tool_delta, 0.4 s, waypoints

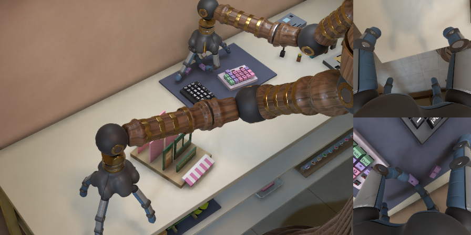R 153 1442 1701, 0 100 0, -64 0 77, 28, tips 0 -24 163, 134 0 167, 0 24 163, -139 0 163. L -131 1312 922, 0 100 0, 39 0 92, 195, tips 0 110 179, 110 0 179, 0 -110 179, -110 0 179. Base. Camera 1469, 2 72 70, 100 -3 0

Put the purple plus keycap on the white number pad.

R495493466500500515485t500503498i498500501m500494497r513500509 L500500500500500500500 B500500500
